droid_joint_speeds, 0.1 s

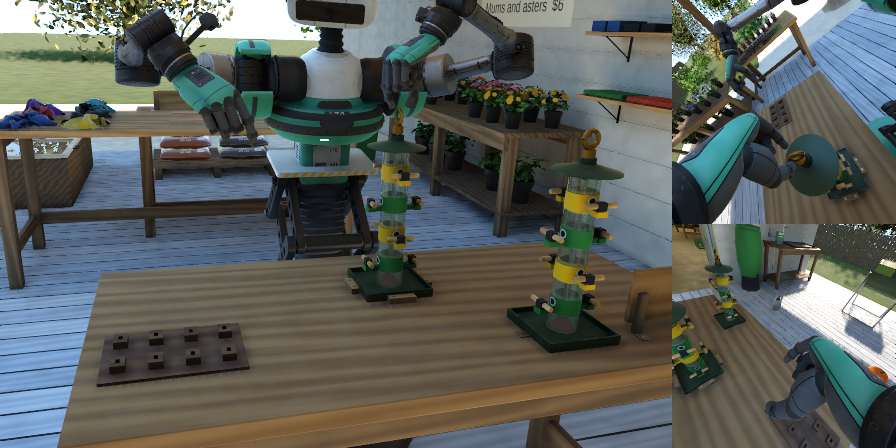R joints 115 64 -96 76 127 -71 -10, 560 -297 364, -20 38 -90, 88 48 1, 45, tips 15 6 125, 15 88 126, 7 43 74, -10 40 66, -21 39 59. L joints 116 43 -82 99 122 -75 -24, 443 46 410, 0 2 -100, -11 99 2, 11, tips 14 -28 124, 15 -66 126, 6 -43 74, -10 -40 66, -22 -39 60. Torso joints 240. Base. Camera 1602 -411 546, -92 26 -31, 26 96 3

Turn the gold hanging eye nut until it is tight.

[0.01, 0.00, 0.00, 0.00, 0.00, -0.01, 0.01, 0.53, 0.000, 0.000, 0.000, 0.000, 0.000, 0.000, 0.000, 0.000, 0.000, 0.000, 0.000, 0.000, 0.000, 0.000, 0.000, 0.68, 0.10, -0.48, 0.65, -1.05, 0.17, 2.67, 0.88, 0.000, 0.000, 0.000, 0.000, 0.000, 0.000, 0.000, 0.000, 0.000, 0.000, 0.000, 0.000, 0.000, 0.000, 0.000, -0.004, 0.000, 0.000, 0.00]
